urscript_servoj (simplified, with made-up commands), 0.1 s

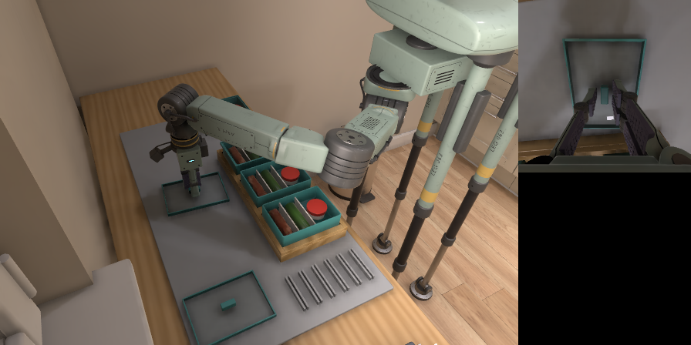R joints -41 104 84 92 75 95 -46, 757 -58 36, 0 0 -100, -11 -99 0, 24. Torso joints 572. Base. Camera 897 640 715, -31 -67 -67, -90 43 0
servoj([-0.7198, 1.8177, 1.4724, 1.6040, 1.3157, 1.6580, -0.7975])
rq_move(203)
set_torso([0.572])
set_base([0.000, 0.000, 0.0000])

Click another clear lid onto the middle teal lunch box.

servoj([-0.7204, 1.8178, 1.4721, 1.6049, 1.3159, 1.6578, -0.7975])
set_base([0.000, 0.000, 0.0001])
